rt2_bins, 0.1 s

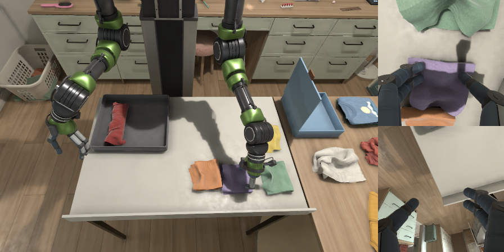R 465 -351 161, 42 0 -91, 20 98 9, 77, tips 0 -48 145, 12 46 146, -12 46 146. L 523 306 29, 0 0 -100, 100 -1 0, 58, tips 0 38 145, 12 -37 147, -12 -37 147. Base. Camera 828 35 868, -55 5 -83, 4 100 3

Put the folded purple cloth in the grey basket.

0 128 128 128 128 128 128 98 128 128 128 128 128 128 128 128 128 128 128 125 128 128 128 138 128 128 128 128 128 128 128 128 128 128 128 128
